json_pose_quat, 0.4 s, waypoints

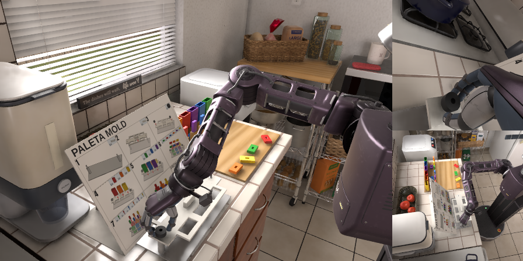R 505 71 78, 0 0 -100, 85 52 0, 26, tips 13 20 104, 20 59 105, 5 58 105, -8 34 55, -18 32 50. Base. Camera 292 555 643, 23 -85 -48, -96 -28 3
{"arm": {"position": [0.505, 0.071, 0.078], "rotation": [0.000, 0.488, 0.873, -0.001], "gripper": 0.026, "thumb": [0.013, 0.020, 0.104], "index": [0.020, 0.059, 0.105], "middle": [0.005, 0.058, 0.105], "ring": [-0.008, 0.034, 0.055], "little": [-0.018, 0.032, 0.050]}, "base": [0.000, 0.000, 0.000]}

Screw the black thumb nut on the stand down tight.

{"arm": {"position": [0.504, 0.071, 0.078], "rotation": [0.000, 0.477, 0.879, -0.001], "gripper": 0.023, "thumb": [0.013, 0.019, 0.104], "index": [0.020, 0.060, 0.105], "middle": [0.005, 0.052, 0.105], "ring": [-0.008, 0.033, 0.055], "little": [-0.018, 0.032, 0.051]}}
